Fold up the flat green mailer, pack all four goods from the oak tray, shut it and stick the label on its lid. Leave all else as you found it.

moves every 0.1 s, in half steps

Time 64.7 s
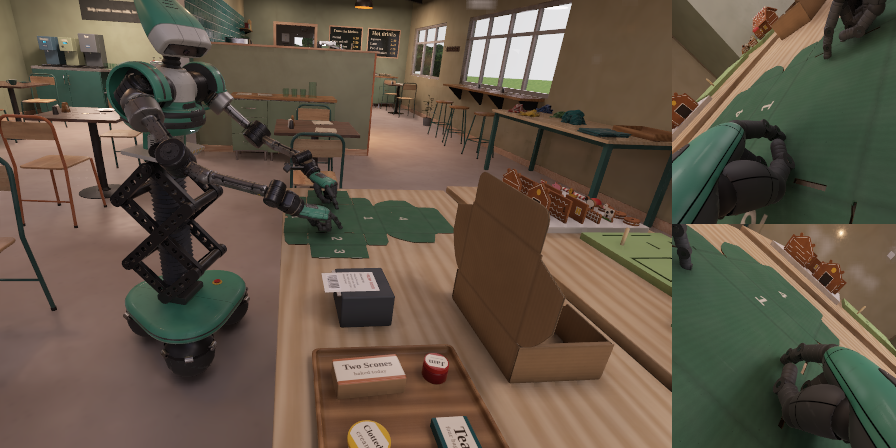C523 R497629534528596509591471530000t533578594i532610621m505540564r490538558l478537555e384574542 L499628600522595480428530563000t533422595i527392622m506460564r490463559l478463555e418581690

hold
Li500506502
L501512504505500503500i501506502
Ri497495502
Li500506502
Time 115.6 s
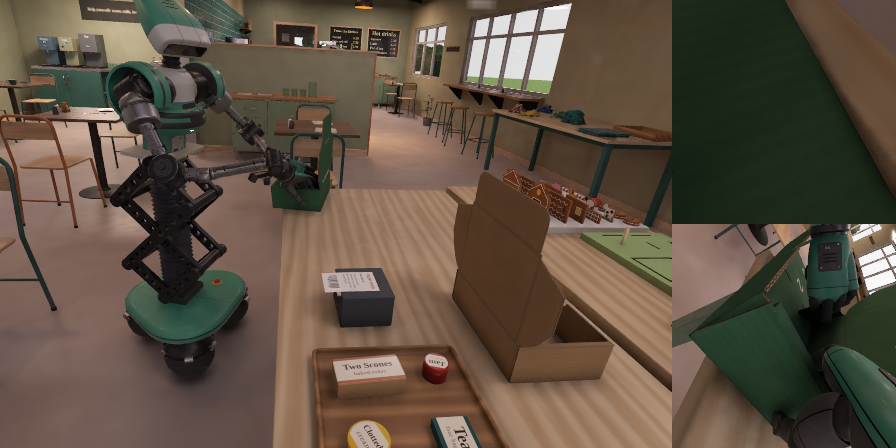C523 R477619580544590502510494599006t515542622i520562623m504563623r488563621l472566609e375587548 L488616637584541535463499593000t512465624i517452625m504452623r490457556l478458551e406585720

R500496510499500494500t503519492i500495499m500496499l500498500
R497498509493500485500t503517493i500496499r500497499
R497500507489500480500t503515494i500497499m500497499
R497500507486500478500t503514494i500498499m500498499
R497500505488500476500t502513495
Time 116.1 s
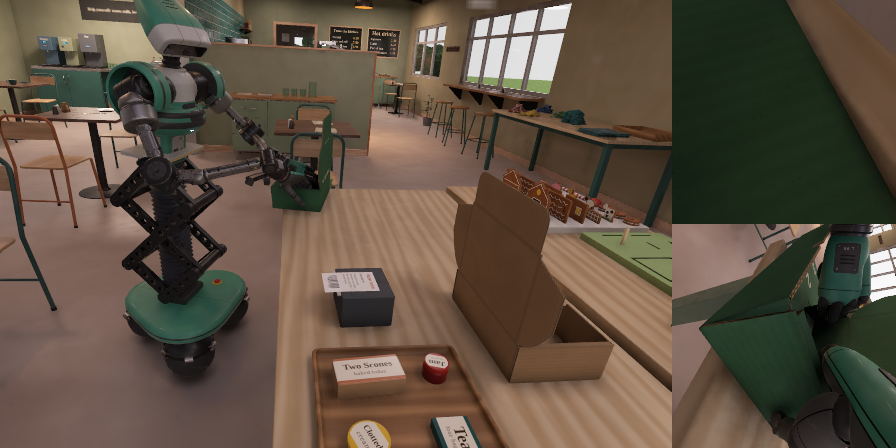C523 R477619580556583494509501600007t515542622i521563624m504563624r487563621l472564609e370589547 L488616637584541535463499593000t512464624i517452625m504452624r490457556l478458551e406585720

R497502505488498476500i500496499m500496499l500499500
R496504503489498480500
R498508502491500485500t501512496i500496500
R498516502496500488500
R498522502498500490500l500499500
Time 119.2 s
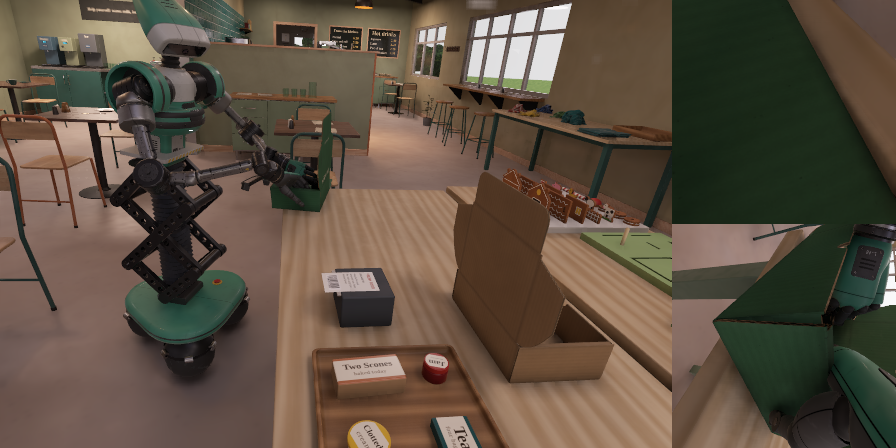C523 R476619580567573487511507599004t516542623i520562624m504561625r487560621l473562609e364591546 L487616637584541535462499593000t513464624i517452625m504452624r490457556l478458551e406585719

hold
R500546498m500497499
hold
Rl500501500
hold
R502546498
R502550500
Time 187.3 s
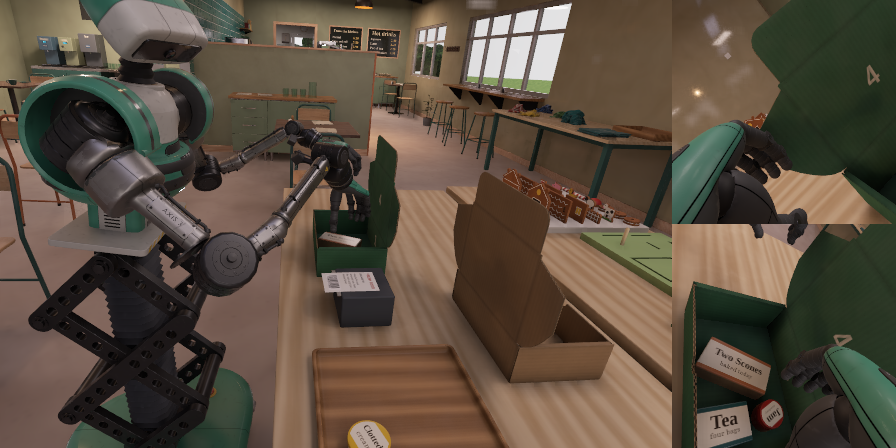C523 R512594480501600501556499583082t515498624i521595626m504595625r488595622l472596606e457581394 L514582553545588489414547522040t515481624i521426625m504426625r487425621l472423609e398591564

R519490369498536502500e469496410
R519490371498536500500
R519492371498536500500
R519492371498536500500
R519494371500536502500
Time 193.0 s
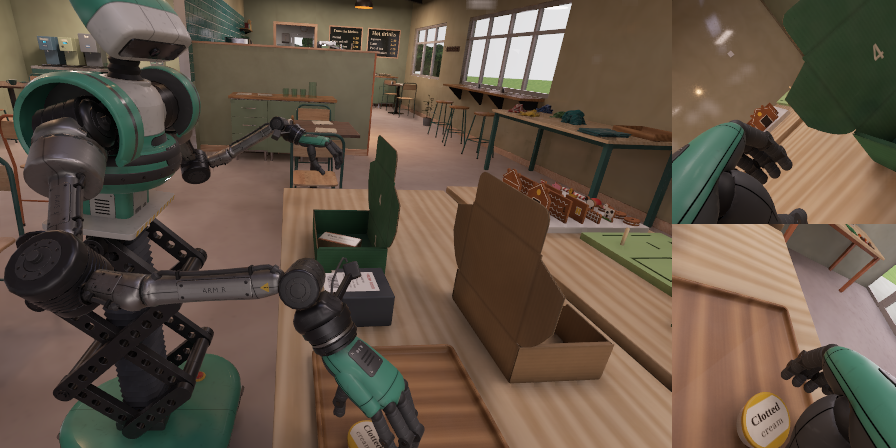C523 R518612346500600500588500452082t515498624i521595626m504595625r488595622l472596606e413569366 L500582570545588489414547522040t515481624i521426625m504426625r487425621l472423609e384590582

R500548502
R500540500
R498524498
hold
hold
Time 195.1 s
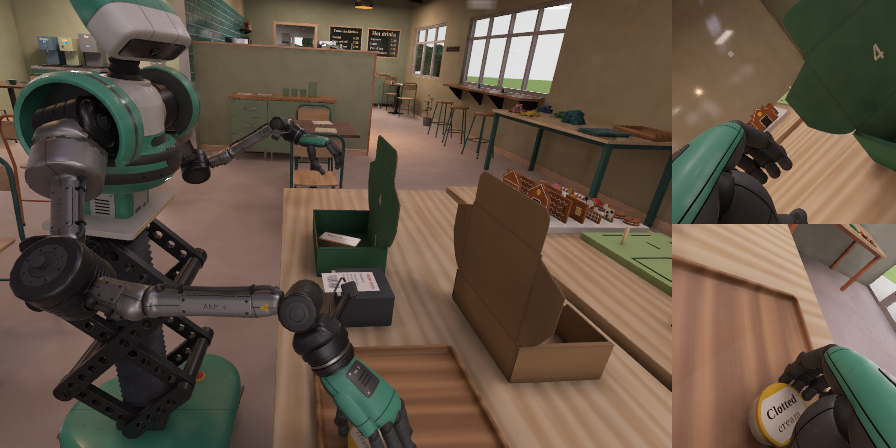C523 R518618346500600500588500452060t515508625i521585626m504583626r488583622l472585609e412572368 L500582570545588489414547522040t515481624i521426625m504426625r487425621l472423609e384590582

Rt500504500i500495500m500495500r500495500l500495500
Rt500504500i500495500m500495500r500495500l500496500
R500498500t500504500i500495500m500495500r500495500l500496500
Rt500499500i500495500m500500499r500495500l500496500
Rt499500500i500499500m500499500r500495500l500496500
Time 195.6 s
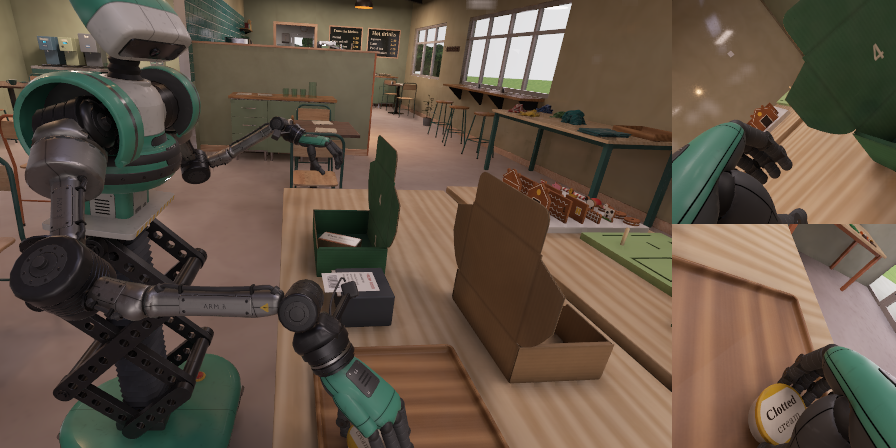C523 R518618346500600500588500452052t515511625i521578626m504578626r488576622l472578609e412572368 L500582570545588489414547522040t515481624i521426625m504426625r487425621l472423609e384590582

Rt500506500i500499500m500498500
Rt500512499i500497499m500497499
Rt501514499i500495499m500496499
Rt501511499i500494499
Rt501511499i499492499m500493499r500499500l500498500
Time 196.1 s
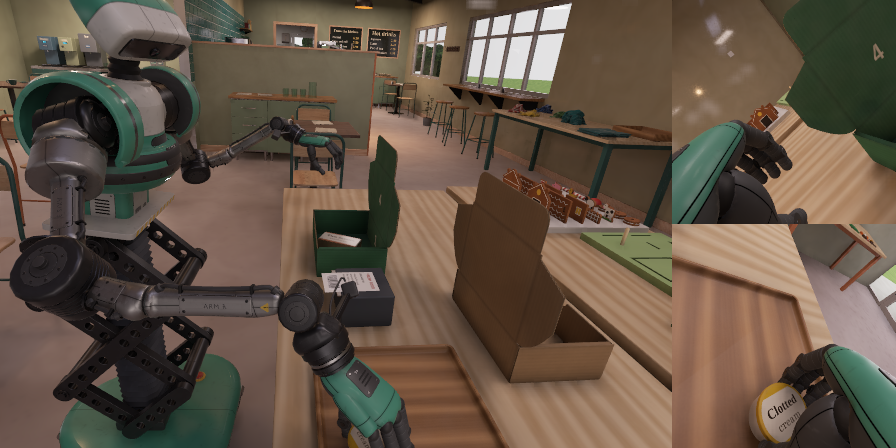C523 R518618346500600500588500452050t515513624i521579625m504578625r488572622l472575609e412572368 L500582570545588489414547522040t515481624i521426625m504426625r487425621l472423609e384590582

hold
hold
hold
hold
hold
R498456500
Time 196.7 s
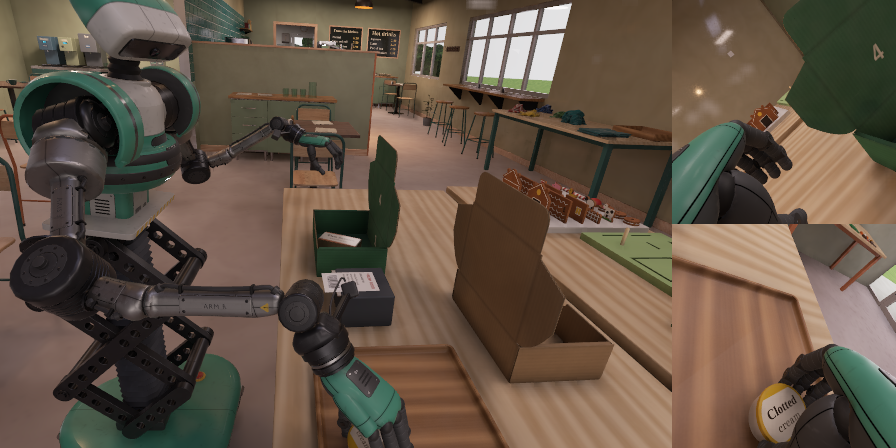C523 R518618346500600500588500452049t516513624i521578625m503577625r488571622l472573609e412572368 L500582570545588489414547522040t515481624i521426625m504426625r487425621l472423609e384590582

R498416502
R498394514500498500500
R498404537500496500500
R498430573500492500500t500512499m501495499
R496466608500488500500
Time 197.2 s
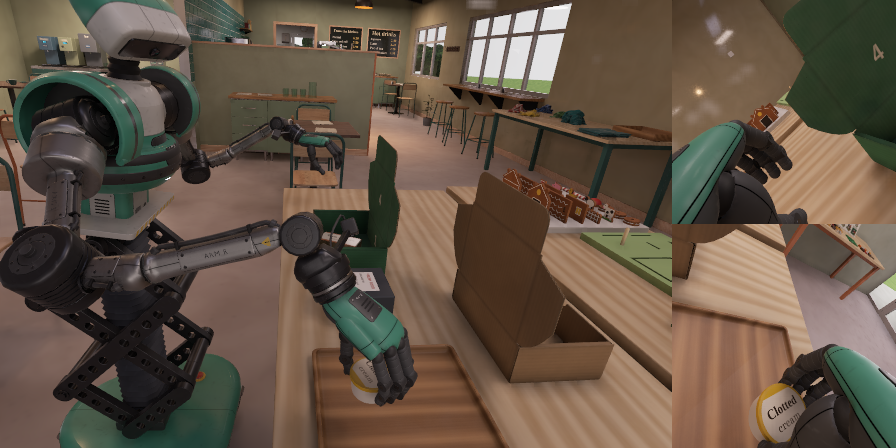C523 R518596357500600500589500455049t516513625i521578625m504577625r488571622l472573609e413567365 L500582570545588489414547522040t515481624i521426625m504426625r487425621l472423609e384590582

R495490629500486502500
R495496632500486502500
R495498632500488500500e520518521
R495498631500488500500
R493498631502486500500
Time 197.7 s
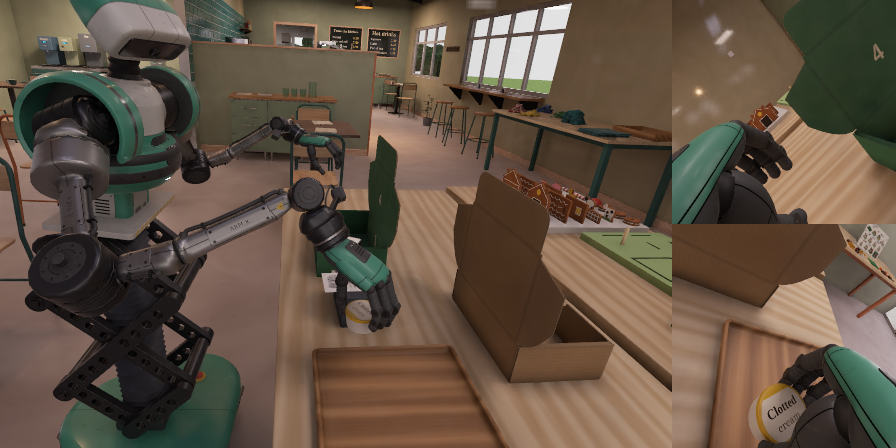C523 R517595391500600499594499466049t515513625i521578625m504577625r488571622l472573609e417572370 L500582570545588489414547522040t515481624i521426625m504426625r487425621l472423609e384590582

R494496633502486500500
R495498632500486502500
R495498631500486502500
R495498631502486500500
R493498631502488500500
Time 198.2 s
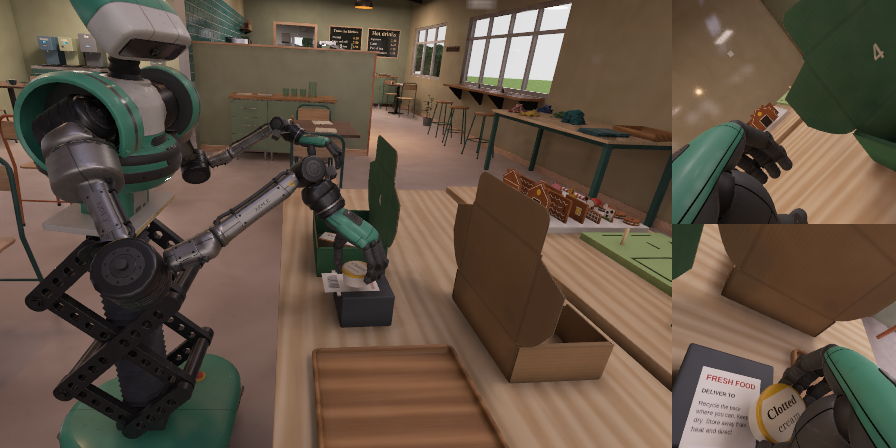C523 R516595426500600500597500478049t515513625i521578625m504577625r488571622l472573609e427578383 L500582570545588489414547522040t515481624i521426625m504426625r487425621l472423609e384590582

R493498631500488500500
R493498631500486500500
R493502631502486500500
R493502631502486500500e538502573
R493502631500486500500e539498577
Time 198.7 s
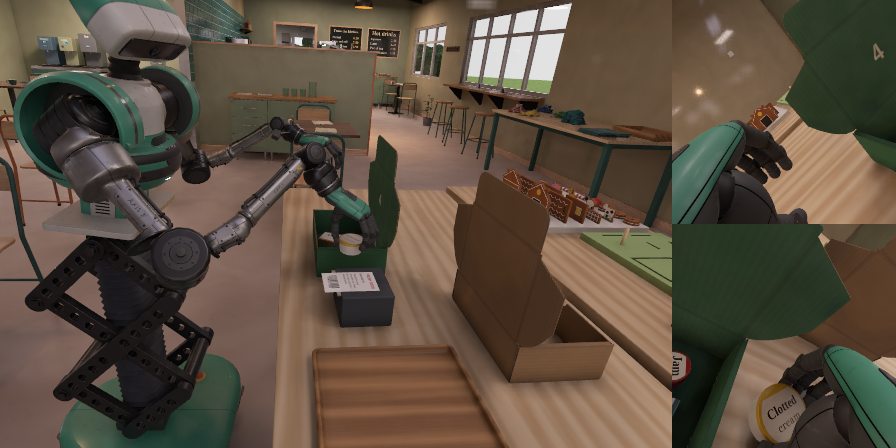C523 R515596460500600500599500489049t515513625i521578625m504577625r488571622l472573609e438581401 L500582570545588489414547522040t515481624i521426625m504426625r487425621l472423609e384590582

R491502631500486500500e534496582
R491504631502488500500e528492585
R491502631502488500500e535474575
R491502631502486500500e533470578
R493502631500486500500e523472587
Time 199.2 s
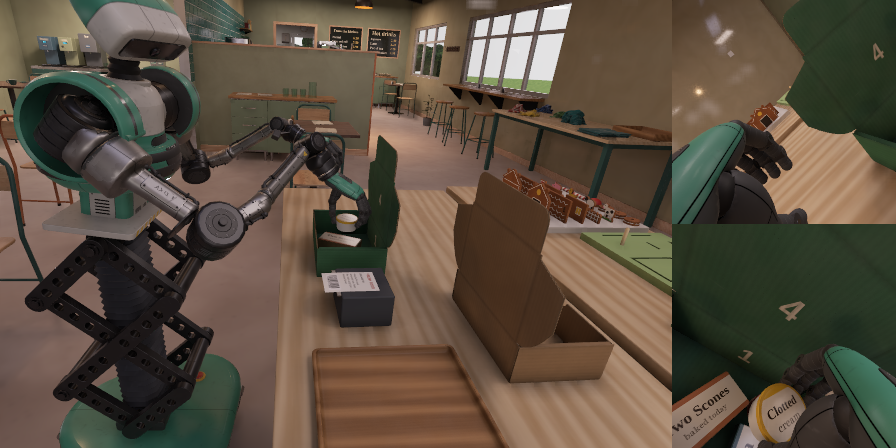C523 R513597495499600500600501501049t515513625i521578625m504577625r488571622l472573609e447577422 L500582570545588489414547522040t515481624i521426625m504426625r487425621l472423609e384590582

R491502631500486500500t499512499i501494500e514472595
R491504629502488498500e518456584
R492520613502490498500e521448565
R496536588502490500500e518448550
R502560550e510468525
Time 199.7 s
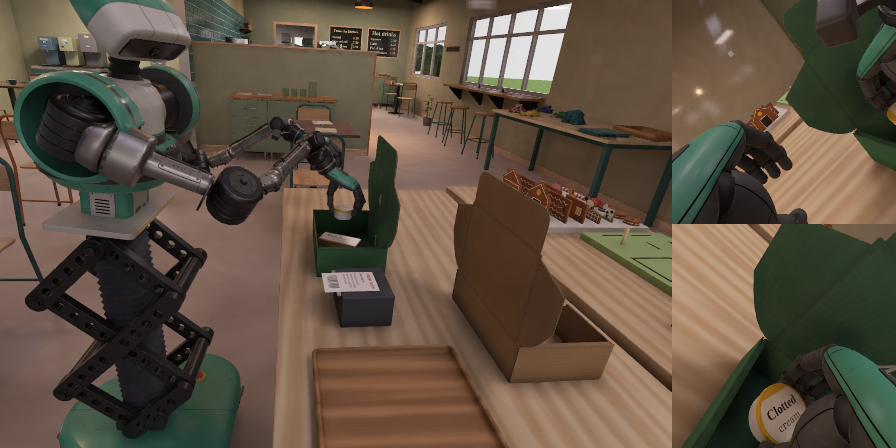C523 R512601522500600499599500511049t514513625i522578626m504577626r488571622l472573609e452566442 L500582570545588489414547522040t515481624i521426625m504426625r487425621l472423609e384590582

R507574517e507484505
R508580499e505494495
R505570495t502512499i499494499e506492497
R502554498e506490499
R500538498e506490501
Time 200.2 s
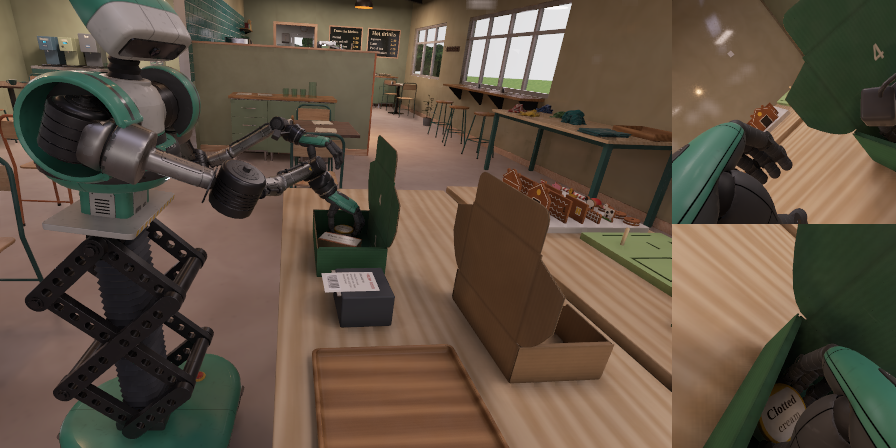C523 R514620524500600500599500511049t515513625i521578626m504577626r488571622l472573609e453562443 L500582570545588489414547522040t515481624i521426625m504426625r487425621l472423609e384590582

R500518498
R500506498
hold
hold
Le506510487
Le520528462
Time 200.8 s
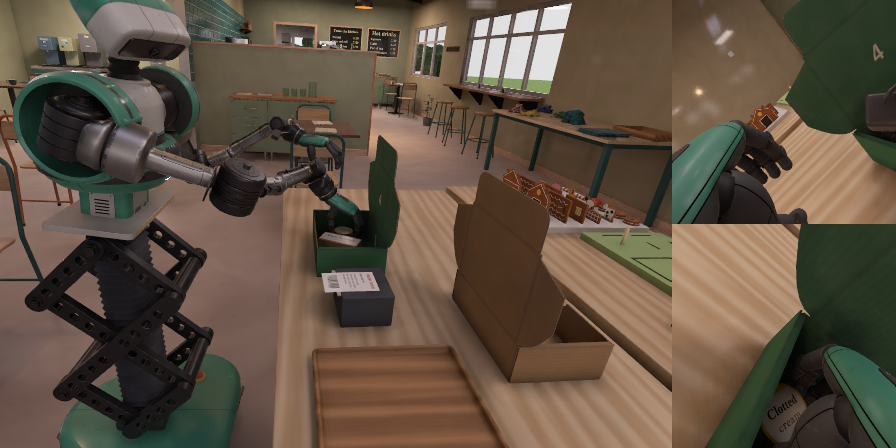C523 R514620524500600500599500511049t515513625i521577625m504577625r488571622l472573609e454561443 L499582570545588489414547522040t515481624i521426625m504426625r487425621l472423609e384591581

Le531540440
Le538540433
L502498500e539532431
Le541526430
Le542520432
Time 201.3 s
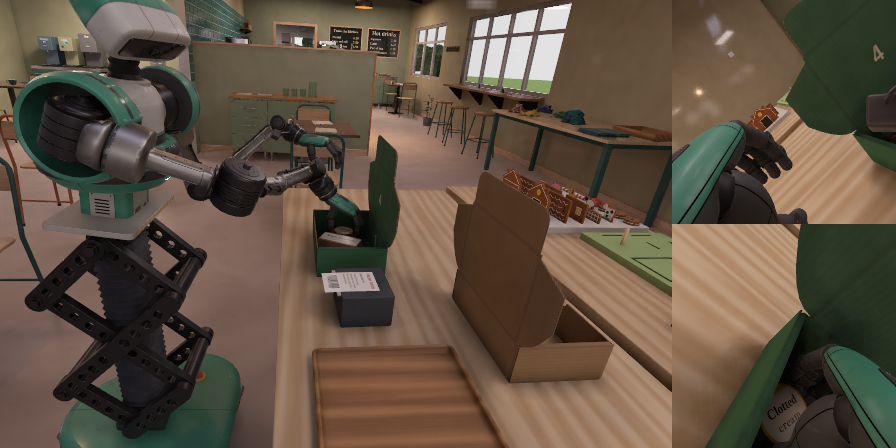C523 R514621524500600500599500511049t515513625i521577625m504577625r488571622l472573609e454561443 L500582570546588489415547522040t515481624i521426625m504426625r487425621l472423609e393600564

Le531514452
hold
hold
hold
R500500500500500500500
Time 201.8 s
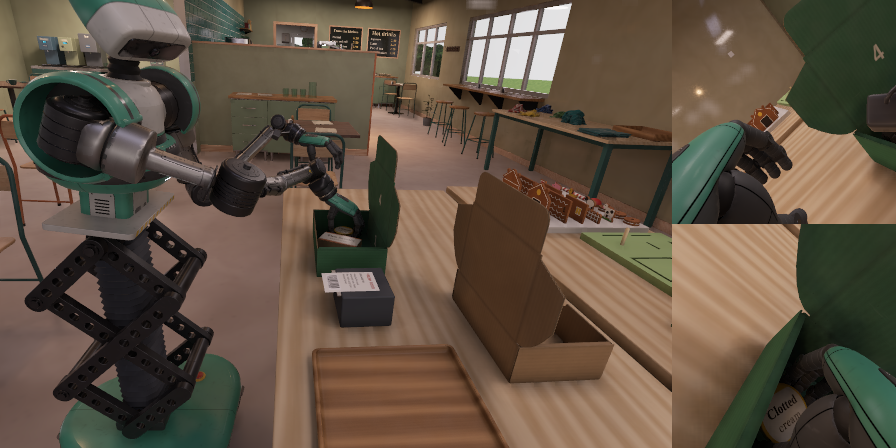C523 R514621524500600500599500511049t515513625i521577625m504577625r488571622l472573609e454561443 L499582570545588489414547522040t515481624i521426625m504426625r487425621l472423609e397602558

hold
hold
hold
R500500500
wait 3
Rt501510499i500495500m500496499
R500502500t500504500i500498500m500498500
R500506498498500500500t500499500i500501500m500501500
Rt500499500r500502500l500502500
Rt500498500i500502500m500502500r500503500l500503500
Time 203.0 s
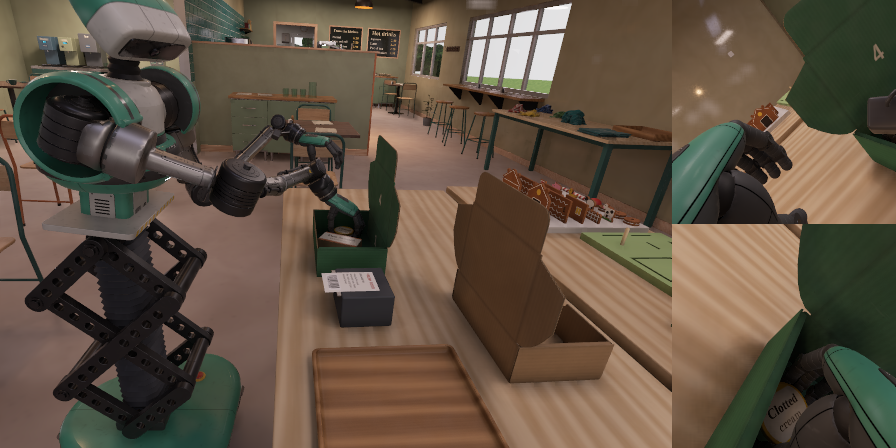C523 R514621524500600500599500511052t516512625i522579626m504578625r488572622l472574609e454562444 L500582570545588489414547522040t515481624i521426625m504426625r487425621l472423609e397602558

Rt500498500i500502500m500503500r500504500l500504500
Rt500495500i500505500m500506500r500506500l500506500
Rt500491500i500510500m500511500r500514500l500513500 L500498498
Rt500493500r500514500l501512499
Rr500511500
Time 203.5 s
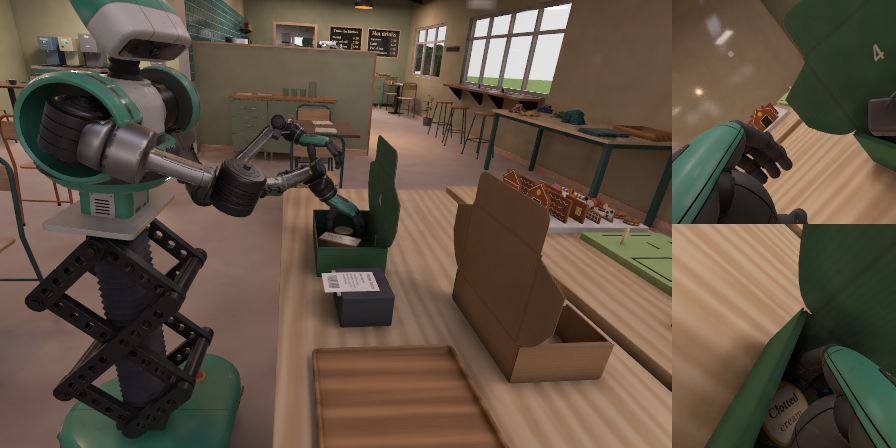C523 R514621524500600500599500511069t515504625i522588626m504589626r488586622l472589609e454562444 L500582570545588489414547522040t515481624i521426625m504426625r487425621l472423609e397602558

Ri499502500l500504499 L500500500
R500498500
R498490500t500501500 L500496498
R498456500e513474492 L504462477500490500500
R496416499e524450484 L510424450500478500500
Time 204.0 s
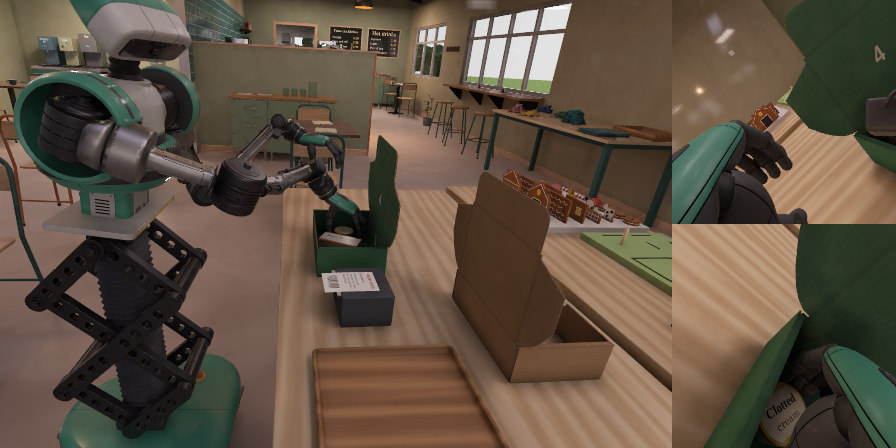C523 R513620524500600500599500511072t515503625i521590626m504590625r488591622l473591609e455560443 L500581569545588489414547521040t515481624i521426625m504426625r487425621l472423609e398602557

R495394493502502502500e523446478 L513402433500472500500
R491396481505504503500e517466471 L515400429500472500500
R487416445513510506500 L515414418500476498500
R480444406522518509500 L515434404500482498500e563474500
R480462378528524512500 L514456390500490500500e551476500
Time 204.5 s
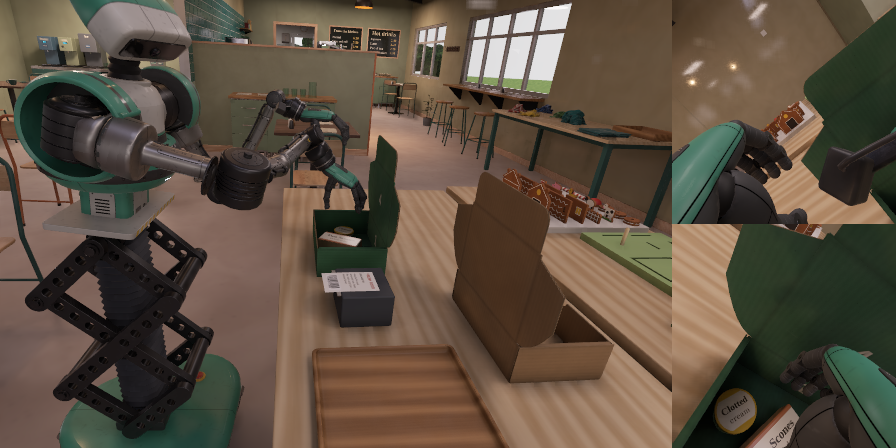C523 R510595514498600509600502504072t515503625i521590626m504590625r488591622l473591609e459553427 L504557549547588499412547500040t515481624i521426625m504426625r487425621l472423609e415597555

R479470372533528513500 L513474384e544480485
R488470380539532514500 L513486382e538480488
R501472392543536515500 L513490380e540478487
R515474408547538517500 L513492382e547470490
R524476423548540518500 L512494387e550462498
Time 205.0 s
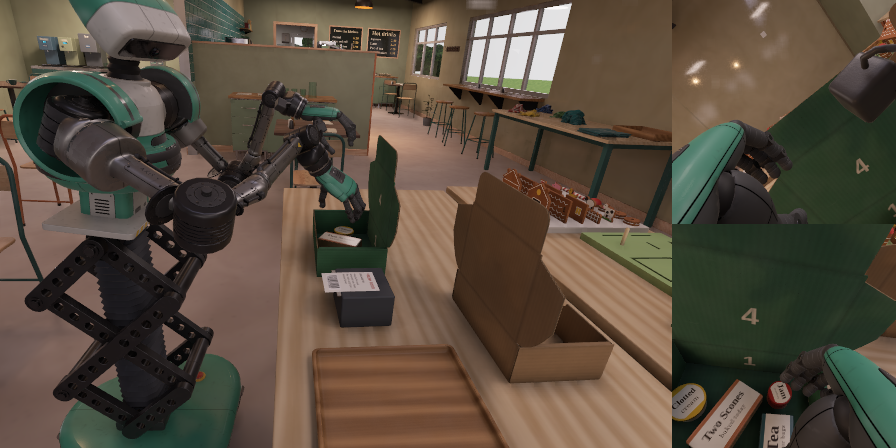C523 R508587487495589545596516478072t515503625i521590626m504590625r488591622l473591609e450559395 L507553518547588501412547499040t515481624i521426625m504426625r487425621l472423609e427590551

R529478432547540517500 L508496426e535470504
R533480440547540517500 L501498471e515488504
R531480442547540515500
R531480444547540515500
R529480444547540515500 L500498502
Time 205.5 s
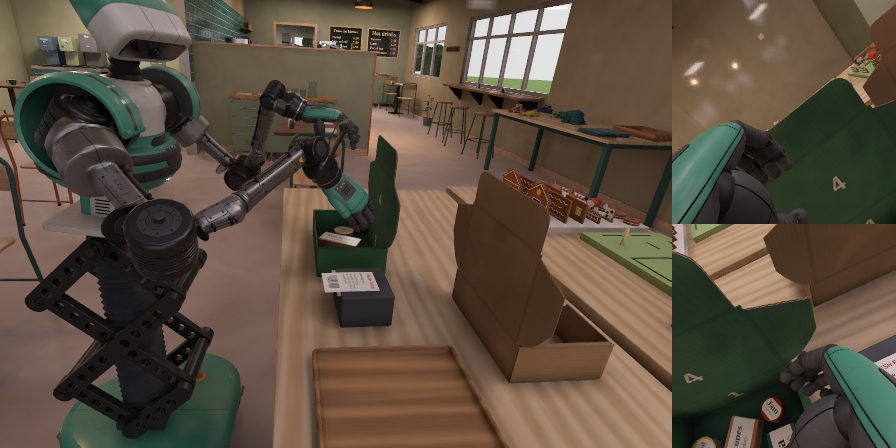C523 R517580472508562578580543458072t515503625i521590626m504590625r488591622l473591609e439563382 L508552508547588500412547499040t515481624i521426625m504426625r487425621l472423609e431586552

R531480444547540515500
R529480444547538515500
R528482449545536515500
R519488466530526509500
hold
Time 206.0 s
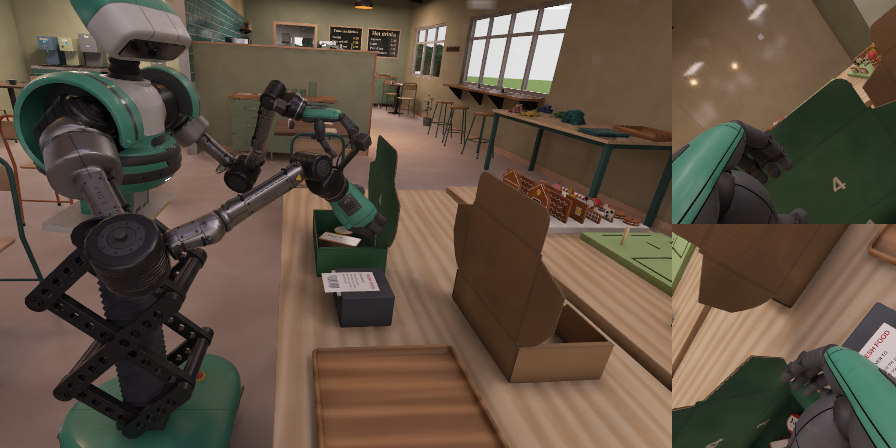C523 R524574459530531590560568457072t515503625i521590626m504590625r488591622l473591609e431566376 L508552508547588500412547499040t515481624i521426625m504426625r487425621l472423609e431586552

R500498500502502500500
hold
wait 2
R500500500 Lt503499501i500497500
Lt525488500i501484500m500490502r500496501l500499500
Lt546466488i503455491m500468502r499485501l498492499
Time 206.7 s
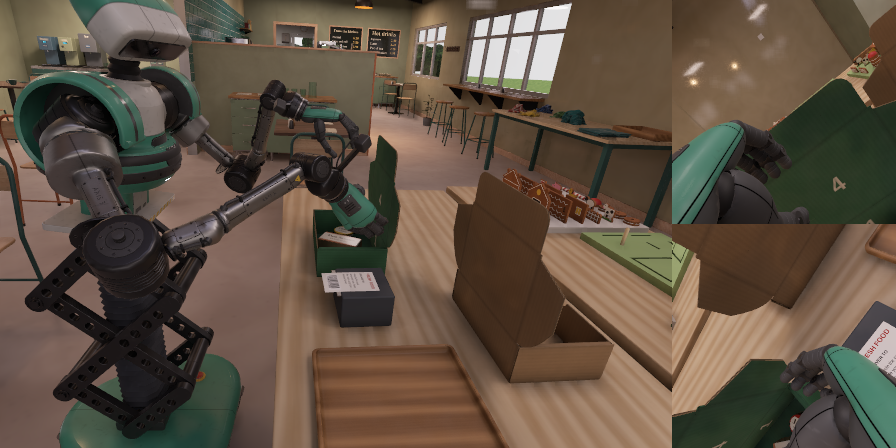C523 R525574459531530590559568457072t515503625i521590626m504590625r488591622l473591609e431567376 L508552508547588500412547499041t522478625i521421625m504424626r487424621l472423609e431586552

Lt549446471i504446481m500444493r497452493l493476493
Lt525436457i504455477m501437478r496439480l490465485
Lt495445460i503473480m501460481r496451477l492469483
Lt486468476l495478484
Lt490487490i501494493m500491492r499492491
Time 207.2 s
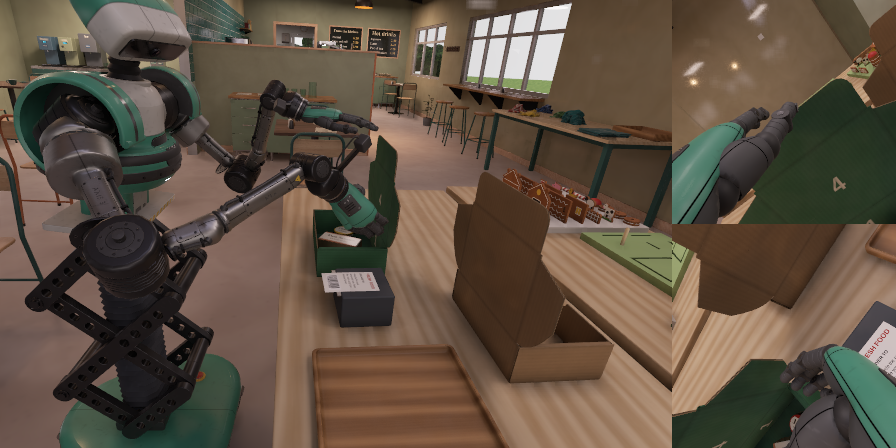C523 R525574459531530590559568457072t515503625i521590626m504590625r488591622l473591609e431567376 L508552508547588500412547499029t562401577i527359600m504354609r483358601l462383592e431586552

Lt494496498m500493493l498494494
Rt503502500i500503499 Lt496498499l499498497
Rt528518500i501514497m500509501r499503500 Lt497499501l499499498
Rt551543488i503528491m500527499r499515499l497507497 Lt499499500
Rt552566470i505540481m500550486r497536490l494515492
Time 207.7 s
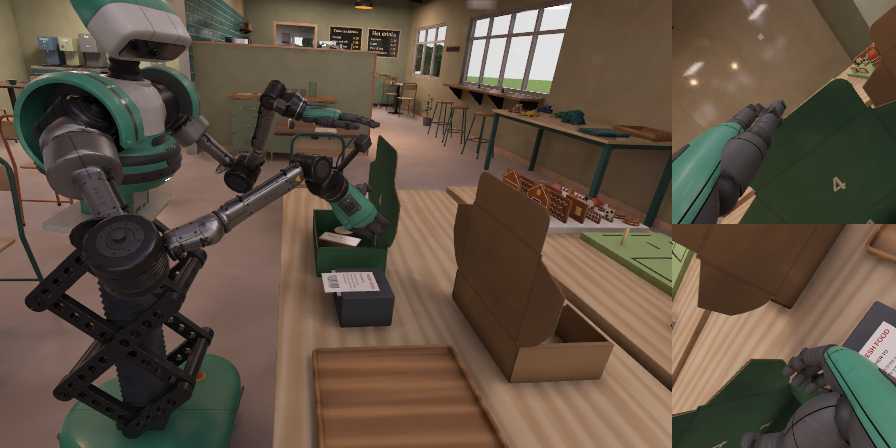C523 R525574459531530590559568457068t543519624i522604623m504601627r487596622l472592608e431567376 L508552508547588500412547499030t556397575i527357596m504347602r482355597l460378585e431586552

Rt522576455i505537476m500550477r496543482l490526483
Rt491562459i503522483m501529483r496531483l490526480 Lt501500499
Rt483535476i501511490m501512491r498514490l492520481
Rt486515489i501505495m500505496r499509491l496509490 Lt501500500
Rt494505497m500505495r499507493 Lt499500500
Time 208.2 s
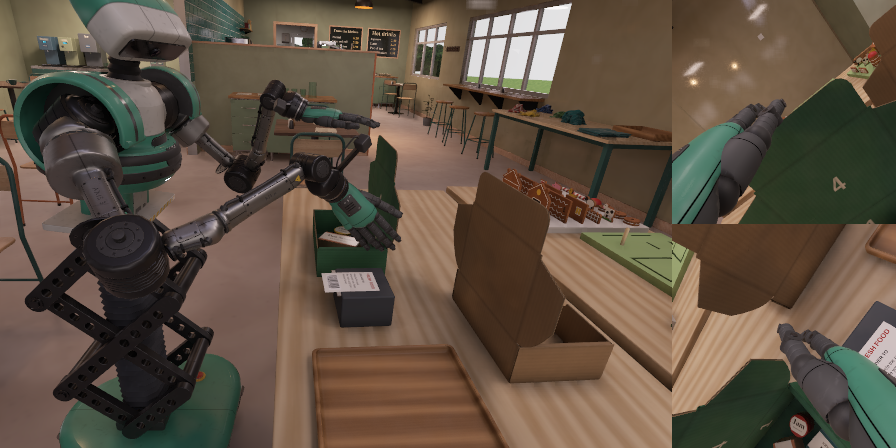C523 R525574459531530590559568457030t560602575i527642598m505650605r483640603l461620589e431567376 L508552508547588500412547499029t557396574i527357596m504347602r482355597l460377585e431586552

Rt496503499 L514506500500498500500
Rr500502498 L547518500500496500500t500500501
Rt499500501 L565530501500494500500t499499500
Rt500499501 L555538501t498499500
L526536500500498498500t501500500
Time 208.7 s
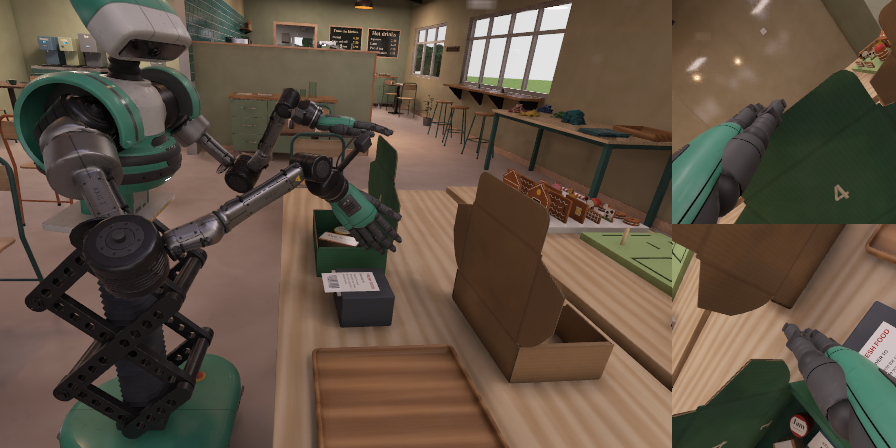C523 R525574459531530590559568457029t556604574i527643597m504654602r482645597l460620589e431567376 L518558508546589502411546496029t556396574i527357596m504347602r482355597l460377585e432586551

L500530500t499500500
L480520499
Rt499501500 L469514497t497499500i500499500
L467516495t498499500i500499500
L467518497t498499500i500501502r500501502
